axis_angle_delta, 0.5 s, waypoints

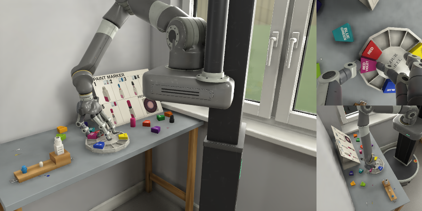R 518 -53 45, -6 -9 -99, -99 -11 7, 37, tips 0 -33 176, 30 95 176, 0 27 178, -30 95 176. Camera -166 835 541, 35 -88 -31, -93 -37 1

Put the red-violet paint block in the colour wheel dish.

position: 0.0 0.0 -0.4; rotation: -0.37 -0.57 0.73 0.1; gripper: 2.2; thumb: 0.0 0.7 -0.2; index: 0.0 0.0 0.0; middle: 0.0 -0.9 -0.2; ring: 0.0 -0.1 0.0
